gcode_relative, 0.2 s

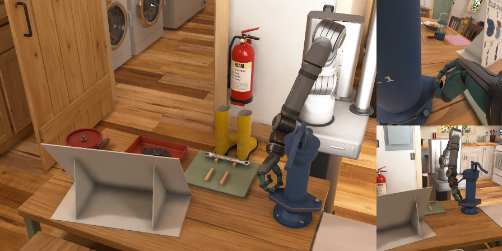R 507 -32 77, 33 43 -84, 75 -66 -4, 3, tips 14 28 90, 17 48 92, 6 37 53. Base. Camera 1646 207 1035, -77 -36 -53, -41 91 -2

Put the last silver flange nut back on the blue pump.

G91 G1 X0.6 Y-0.5 Z0.7 A0.1 B0.0 C-0.2 S2.1
M100 (thumb) -1.0 -7.1 2.1
M100 (index) -0.1 6.9 3.0
